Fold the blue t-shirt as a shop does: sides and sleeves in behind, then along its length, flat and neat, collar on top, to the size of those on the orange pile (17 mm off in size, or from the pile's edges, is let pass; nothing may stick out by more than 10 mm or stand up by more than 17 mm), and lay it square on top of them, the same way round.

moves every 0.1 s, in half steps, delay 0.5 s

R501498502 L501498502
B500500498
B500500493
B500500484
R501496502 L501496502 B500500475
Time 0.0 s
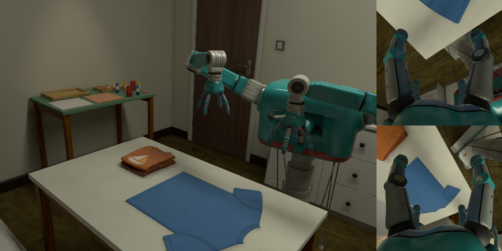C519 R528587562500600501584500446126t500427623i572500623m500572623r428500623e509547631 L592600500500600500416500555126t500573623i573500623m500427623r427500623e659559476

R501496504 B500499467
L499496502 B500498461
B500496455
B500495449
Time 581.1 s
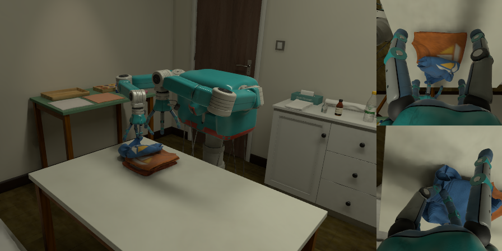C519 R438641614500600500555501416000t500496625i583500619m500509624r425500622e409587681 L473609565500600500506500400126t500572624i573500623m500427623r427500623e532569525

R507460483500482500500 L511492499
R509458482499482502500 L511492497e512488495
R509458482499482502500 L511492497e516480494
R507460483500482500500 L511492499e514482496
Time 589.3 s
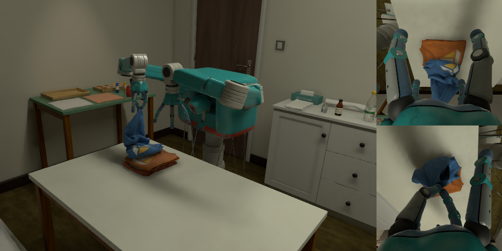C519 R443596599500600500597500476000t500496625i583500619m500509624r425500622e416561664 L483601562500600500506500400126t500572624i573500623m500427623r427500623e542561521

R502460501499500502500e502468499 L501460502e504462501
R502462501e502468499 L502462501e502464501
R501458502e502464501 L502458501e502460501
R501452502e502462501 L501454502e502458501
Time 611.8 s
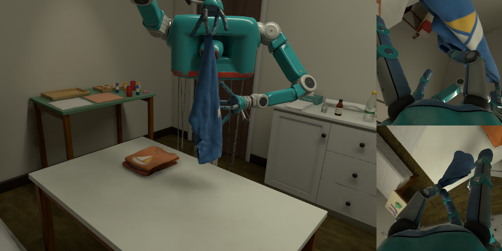C519 R518507538491591459566536565000t500497624i583500619m500509624r425500622e451471569 L531582560409500458542500409045t500529623i596500609m500471623r404500608e643570617

L483492487t500499500i500500499m500502500r499500500
L483492487t500494498i499500501m500507498r501500501
L483492487t500502501i501500499m500499501r500500499
L484494489
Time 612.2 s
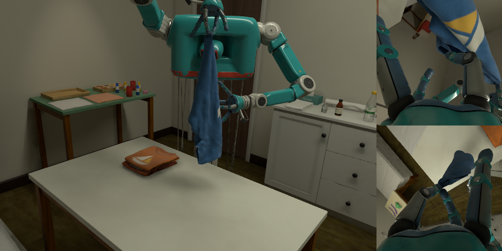C519 R518507537491591459566536565000t500496624i583500619m500509624r425500622e451471569 L529582558409500458542500409036t500524623i596500609m500474623r404500608e641571616

L488494492r498500498
hold
hold
hold
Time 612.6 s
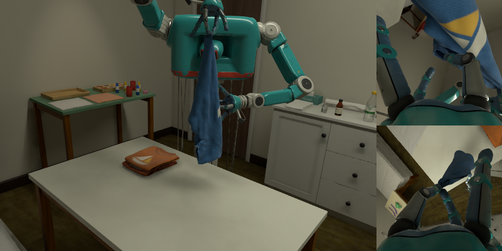C519 R518507537491591459566536565000t500496624i583500619m500509624r425500622e451471569 L525581555409500458542500409027t500519622i596500609m500480622r404500609e637571612

hold
L494498498497500503500
L490498497496498505500
L487498496496498505500
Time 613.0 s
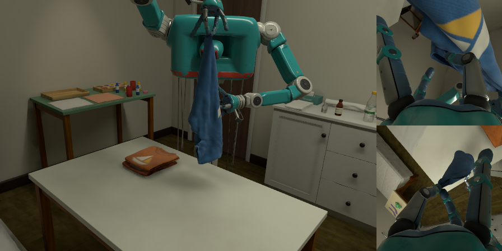C519 R518507537491591459566536565000t500496624i583500619m500509624r425500622e451471569 L523580553409500458542500409031t500522623i595500610m500478623r406500610e635572610

L483498495496498507500
L481498493496500507500
L481498493496500507500
L481498493496498507500e477504492
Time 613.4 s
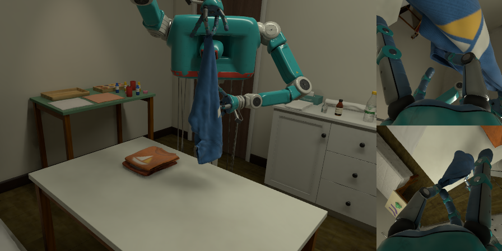C519 R518507537491591459566536565000t500496625i583500619m500509624r425500622e451471569 L522580553409498458542500409032t500522623i595500610m500478623r405500610e634572610

L483498495498498508500e479504492
L487498496496498507500e484502491
L488496497496498505500e486502492
L492496498e491502495
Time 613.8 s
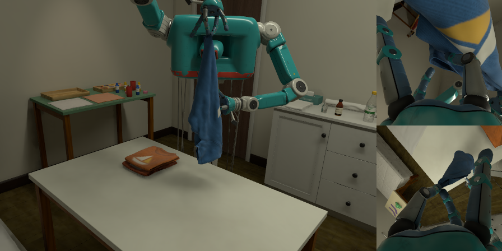C519 R518507538491591459566536565000t500496625i583500619m500509624r425500622e451471569 L519580551410493457543500410032t500522623i595500610m500478623r405500610e630574610

Le496500499
hold
hold
hold
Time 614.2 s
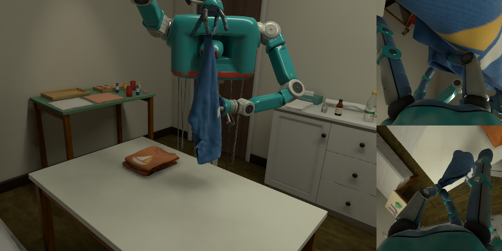C519 R518507538491591459566536565000t500496625i583500619m500509624r425500622e451471569 L515580549411486456544500410032t500522623i595500610m500478623r405500610e625575608

hold
hold
hold
hold
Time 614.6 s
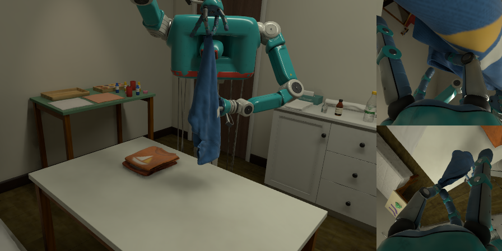C519 R518507537491591459566536565000t500496625i583500619m500509624r425500622e451471569 L514580549411486456545500410032t500522623i595500610m500478623r405500610e624575608

Lt500498500m500501500r498500498
Lt500495500m500504500
Lt500495500
Lt500495500m500504500
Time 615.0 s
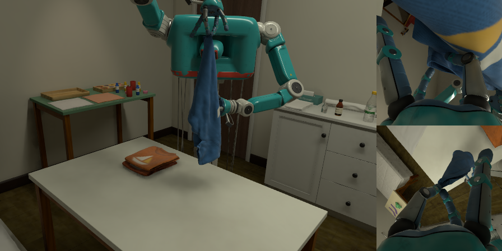C519 R518507537491591459566536565000t500496625i583500619m500509624r425500622e451471569 L514580549411486456545500410032t500522623i595500610m500478623r405500610e624575608

Lt500495500m500505500r498500498
Lt500495500
Lt500495500m500505500
Lt500495500m500505500
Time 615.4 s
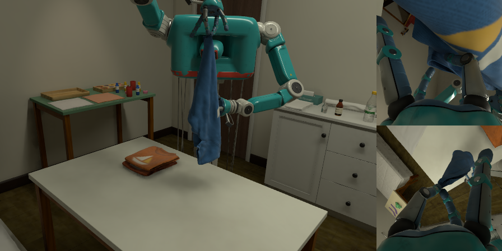C519 R518507537491591459566536565000t500496625i583500619m500509624r425500622e451471569 L514580549411486456545500410027t500520623i595500610m500479623r405500610e624575608

Lt500495500m500505500
Lt500495500m500505500
Lt500495500m500505500
Lt500495500m500505500
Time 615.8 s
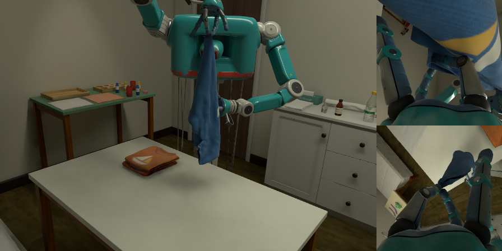C519 R518507537491591459566536565000t500496625i583500619m500509624r425500622e451471569 L514580549411486456545500410016t500514623i595500610m500484623r406500610e624575608

Lt500494500m500505500
Lt500494499m500506499
Lt500493499m500508501
Lt500495498m500509501
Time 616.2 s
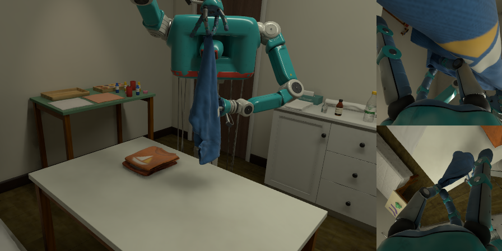C519 R518507537491591459566536565000t500496625i583500619m500509624r425500622e451471569 L514580549411486456545500410005t500508624i595500610m500489623r406500610e624575608

Lt500488494i501500499m500515492r499500499
Lt500479487i498500501m500529479r501500501
Lt500472480i495500504m500537466r504500503
Li494500505m500538466r505500504
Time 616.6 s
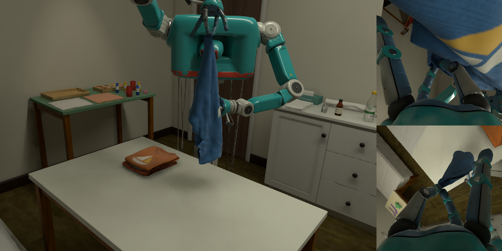C519 R518507537491591459566536565000t500496625i583500619m500509624r425500622e451471569 L514580549411486456545500410001t500505625i595500610m500491625r406500610e624575608

Li495500504r506500504
Li497500502r505500504
Lm500540467r506500504
Lt500477482i498500501r506500504
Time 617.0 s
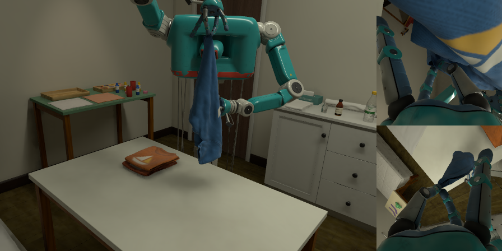C519 R518507537491591459566536565000t500496625i583500619m500509624r425500622e451471569 L514580549411486456545500410000t500501624i593500612m500490627r407500611e624575608

Li497500502r503500502
Li496500502r503500501
Li496500502
Lr502500501
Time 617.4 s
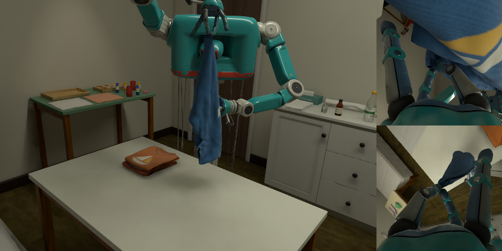C519 R518507537491591459566536565000t500496625i583500619m500509624r425500622e451471569 L514580549411486456544500410000t500500624i586500617m500489627r413500616e624575608

Li497500502r504500502
Li496500502r505500502
Lr504500502
Li499500500r503500501
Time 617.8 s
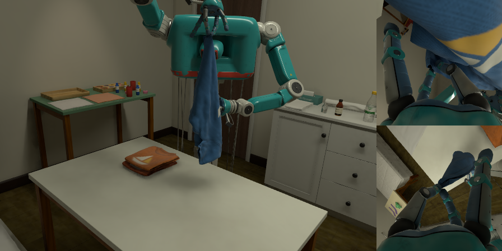C519 R518507537491591459566536565000t500496625i583500619m500509624r425500622e451471569 L514580549411486456545500410000t500500624i583500619m500489627r418500619e624575608

Li499500500
Li498500500
Li498500501
hold
hold
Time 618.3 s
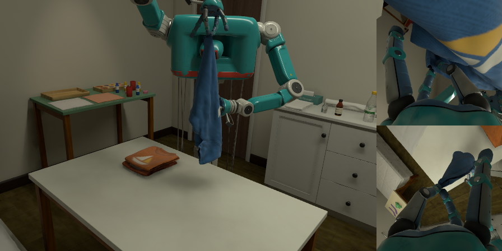C519 R518507537491591459566536565000t500496625i583500619m500509624r425500622e451471569 L514580549411486456545500410000t500500624i577500621m500489627r423500621e624575608

R499498504499504498500 L505498504501500498500
R497500503499510496500 L511496505500500494500
R495500503498512493500 L517496507501500490500
R495500503498514491500 L517494507501500488500
R495500505498516491500 L517494507499500487500
R493502504498516491500 L519494507499500487500
R493502502498518491500 L520492510502500486500
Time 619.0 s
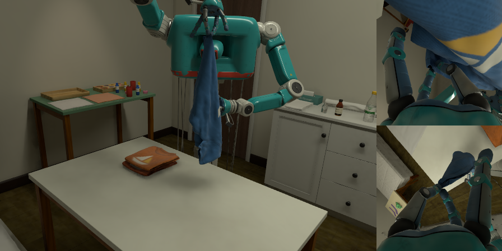C519 R518507538491591459567536564000t500496625i583500619m500509624r425500622e451471569 L515580549411487456544500410000t500500624i576500622m500489627r425500622e625575608

R495500503498518491500 L523492508502500486500
R495500505499520489500 L523490508500500484500
R493502504499520489500 L523490506500500484500
R493502504497522489500 L523488508500500484500
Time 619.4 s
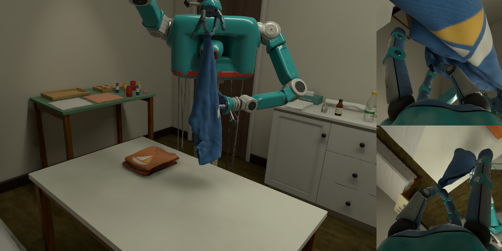C519 R517508538492591458576533556000t500496625i583500619m500509624r425500622e449472569 L518580550410495456544496410000t500500623i576500622m500489627r425500622e629574610

R493502504497522489500 L525488507501498482500
R493502504497524487500 L527486508502498480500
R491502504497524487500 L528484506502500480500
R491502504497524487500 L526484505501500482500
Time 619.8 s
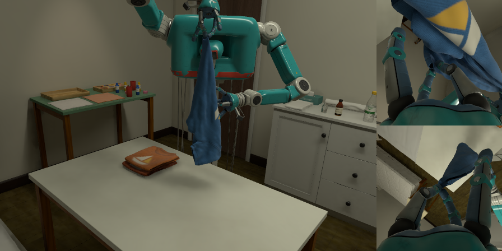C519 R515509538492591459585527544000t500496625i583500619m500509624r425500622e448472569 L523579552411505456544492410000t500500623i576500622m500489627r425500622e634573612

R491504504497526487500 L526484503502500480500
R491504504500526485500 L526482503500500479500
R491504504500526485500 L529480502500498477500
R491504504498528485500 L529480502502498478500
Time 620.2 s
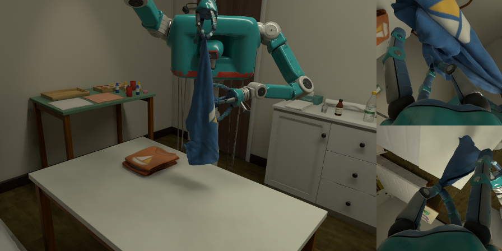C519 R513510538493591458594520528000t500496624i583500619m500509624r425500622e445473569 L529577553413518455543486411000t500499623i576500622m500489627r425500622e638571614

R490502506497528487500e488498505 L529478502502500478500
R490502506497528487500e488498505 L529476500500500477500
R493504504498528485500e487502503 L531472500500500477500
R491504504499528483500 L532468498502500478500
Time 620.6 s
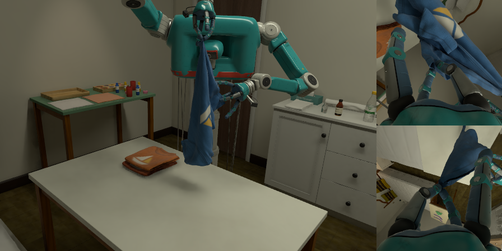C519 R512511539494590458599512511000t500496624i583500619m500509624r425500622e443475569 L534574553416530455541481411000t500499623i576500622m500489627r425500622e643567612

R488504505498530485500 L530466498503500476500
R488504505500530485500 L530466498503498476500t500480484
R491504504500528485500 L530464498502498478500
R491504504498528485500 L528462495500500477500e510444465
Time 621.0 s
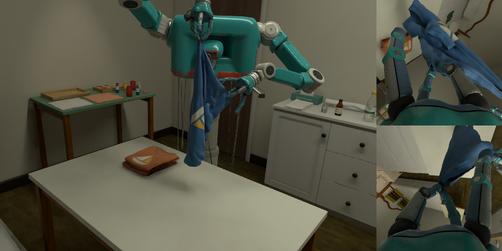C519 R509513539495591458599500487000t500496624i583500619m500509624r425500622e440475570 L542570553424546455537474411000t500499623i576500622m500489627r425500622e647561607

R490502506498528485500 L526462495501500475500e508440463
R490502506500528485500 L524462494503500476500
R491504504500528485500 L521460493502500478500
R491504504498528485500 L519462493500498477500
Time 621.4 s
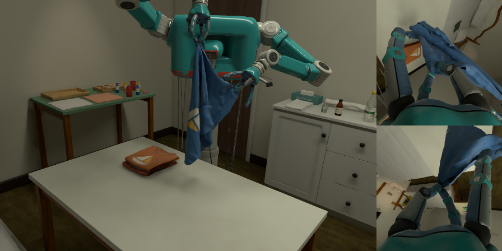C519 R507514540496591458593488465000t500496624i583500619m500509624r425500622e437476570 L549564553434560455533469411000t500497622i576500622m500488627r424500622e651550600

R490504506498528485500 L516462494502498478500
R490504506500526485500 L514460494502500478500
R491502504500526485500 L514460494502500478500
R491502504500526485500 L512460493502500480500
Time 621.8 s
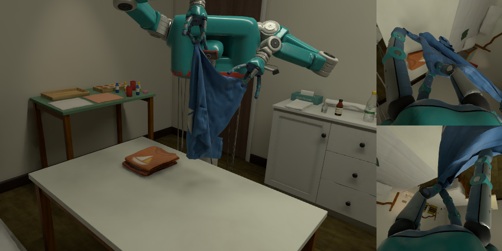C519 R505515540497591458581477446000t500496624i583500619m500509624r425500622e435477571 L555556551445571456527465410000t500497622i576500622m500488627r424500622e652538593

R491502504499524487500 L510460493502500480500
R493502504499524487500 L510460494502498480500e486444477
R493502504499524487500 L509460496501498482500e486442482
R493502504501522488500 L511460497501500482500e483450485
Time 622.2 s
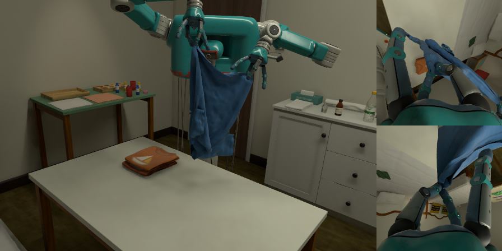C519 R503517540499591458565469431000t500496624i583500619m500509624r425500622e432479571 L559549549459580456521461410000t500496621i576500622m500488627r424500622e650528586

R493502504501522488500 L509462496501500482500
R493504504499520489500 L507464496500500484500
R493504504499520489500 L507464496500500484500
R495500505501518490500 L507464498500500484500
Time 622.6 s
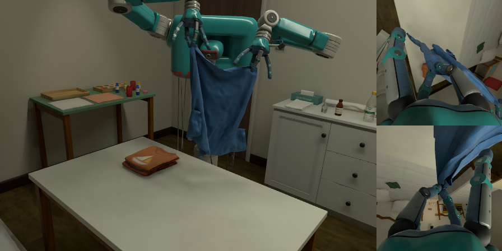C519 R501518541500591457547463420000t500496624i583500619m500509624r425500622e429480572 L562541548472586457516460410000t500496621i576500622m500489627r424500622e646517580

R495500505500516492500 L506466500500498485500e485458494
R495500505500516492500e495500505 L504468499499498487500e488454497
R495500503500516492500 L504468499501500488500e488456499
R495500503500514492500 L504470499501500488500e490462499
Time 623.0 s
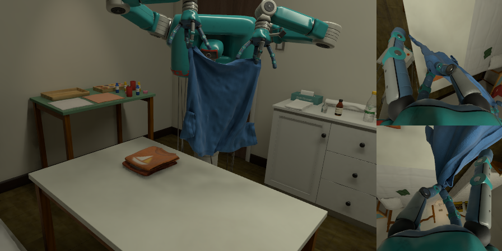C519 R499519541501591458529459413000t500497624i583500619m500509624r425500622e427481572 L565533546484589457510458410000t500496621i576500622m500489627r424500622e642507577

R495502503500512494500 L504474499501500490500e489464501
R497498503501510496500 L502480501500500494500
R499498504501504498500 L501490502
hold
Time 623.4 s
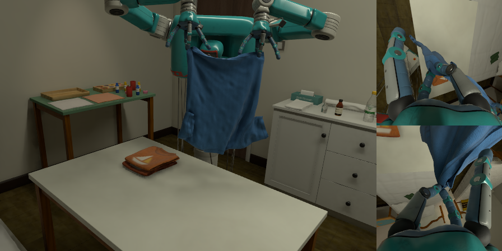C519 R498520541501591458514458410000t500497624i583500619m500509624r425500622e426482573 L566526545494590457506457410000t500496621i576500622m500489627r424500622e639498576

hold
hold
Rm500470475
hold
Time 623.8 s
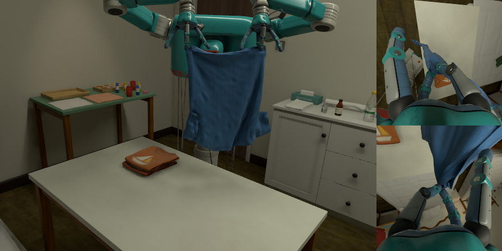C519 R497521541502591458503458409000t500497624i583500619m500509624r425500622e425482573 L567521545501591458503458409000t500496621i576500622m500489627r424500622e637491576

hold
Rt500515488m500473480r499500499
Ri503500498m500474480r498500499
Rt500516487m500473479r497500498
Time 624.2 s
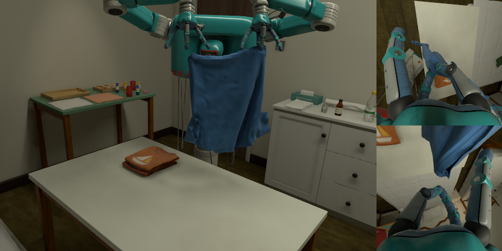C519 R497521542502591458503458409000t500500623i583500619m500506623r425500622e424482574 L567521545501591458503458409000t500496621i576500622m500489627r424500622e637491576

Rt500518486i501500499m500471477r501500500
Rt500511491i498500501m500480486r506500502
Rt500504496i496500503m500490494
Rt500500498i501500499m500496497r502500501
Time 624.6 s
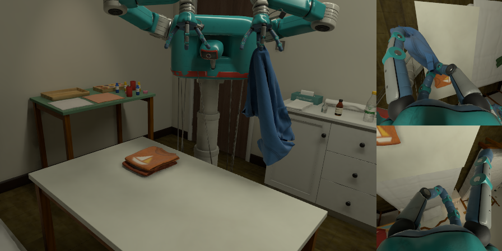C519 R497521541502591458503458409000t500500623i583500619m500506624r425500622e424482574 L567521545501591458503458409000t500496621i576500622m500489627r424500622e637491576

Ri506500496m500497498r494500498
Rt500501499i508500495r490500496
Rt500502499i504500497m500497498r490500495
Ri503500498r492500496
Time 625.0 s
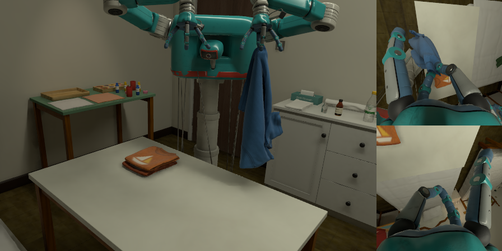C519 R497521541502591458503458409000t500499622i583500619m500506623r424500621e424482574 L567521545501591458503458409000t500496621i576500622m500489627r424500622e637491576

Ri503500498r494500497
Ri501500499r496500498
Ri501500499
Ri502500499r499500499
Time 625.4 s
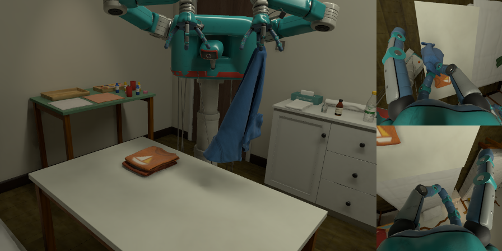C519 R497521541502591458503458409000t500496622i584500618m500506623r423500621e425482574 L567521545501591458503458409000t500496621i576500622m500489627r424500622e637491576

Ri499500500
Ri499500500
Ri499500501
Ri499500500
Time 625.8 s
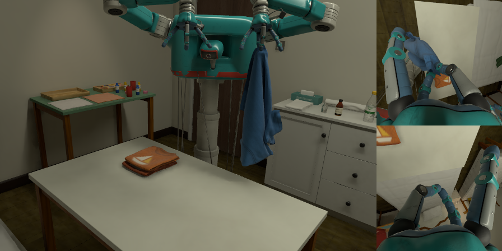C519 R497521541502591458503458409000t500496622i588500615m500506622r415500617e425482574 L567521545501591458503458409000t500496621i576500622m500489627r424500622e637491576

Ri499500500
Ri499500500
hold
hold
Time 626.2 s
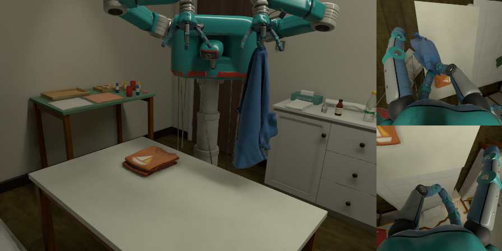C519 R497521541502591458503458409000t500496622i587500616m500506622r414500616e425482574 L567521545501591458503458409000t500496621i576500622m500489627r424500622e637491576

hold
R498506506500502494500t500501499m500498499 L494496500e494494498
R498514508501502488500t500493500i503500498m500505500r497500498 L488496497e490484499
R495520509502502484500t500481501i508500495m500517501r492500494 L483494495e486480498
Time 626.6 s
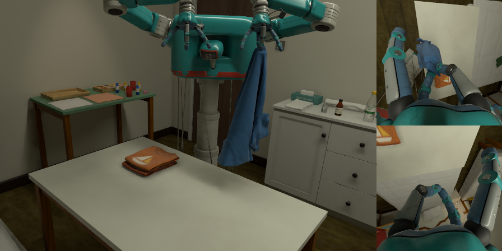C519 R497521541502591458503458409000t500496622i586500616m500506622r414500616e425482574 L567521545501591458503458409000t500496621i576500622m500489627r424500622e637491576

R495524511503502482500t500477501i510500493m500523501r491500493 L481494495e485484496
R497524512502504480500m500519501r492500494 L480496497e481492493
R496528513502504478500 L481494495e479494492
R496532515503504476500m500504500 L479494494
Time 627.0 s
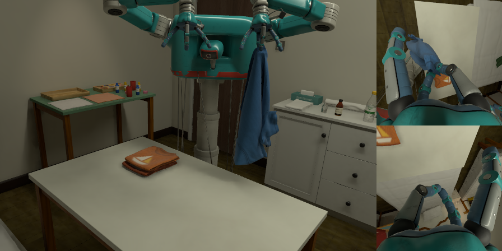C519 R498522542503591458502458409000t500496622i586500616m500506623r414500616e424482574 L567521545501591458503458409000t500496621i576500622m500489627r424500622e636490576

R496534515503504476500t500499500 L474494495
R494536515503502474500t500501500 L475494493
R494538515504504472500m500499500 L475494491
R496538515504504472500 L474492491
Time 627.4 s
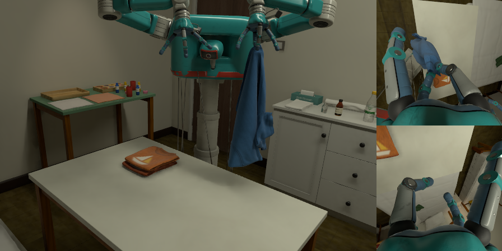C519 R497527543514590459494459409036t500474623i595500610m500524623r406500610e417488576 L563520543501591458503458409000t500496621i576500622m500489627r424500622e633487575

R495538517504504472500t500501500 L471492492
R495540517504504470500m500499500 L471494492
R495542517504504470500 L471494492
R495540517504504470500 L471494492
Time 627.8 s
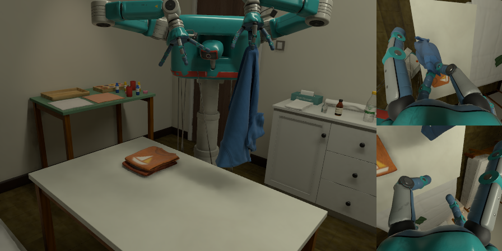C519 R496535546530587460484463408043t500472623i596500609m500528623r403500608e409495581 L558520541501591458503458409000t500496621i576500622m500489627r424500622e628486573

R495540517502506469500 L473494492
R495540517502506471500 L473492492
R495538517504504472500 L473492492
R496536515503504474500 L475494491
